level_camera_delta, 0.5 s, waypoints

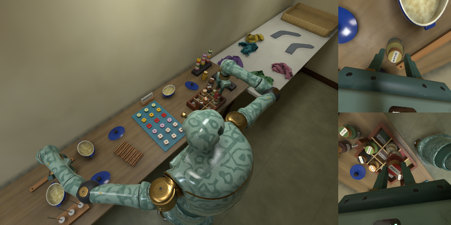R 367 891 828, 0 100 1, 24 1 -97, 32. L -554 1016 315, 0 100 -2, -99 0 12, 48. Base. Camera 1958, 2 82 58, 100 -2 0

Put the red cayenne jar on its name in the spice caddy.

R470520476499500501468 L500500500 B500500500
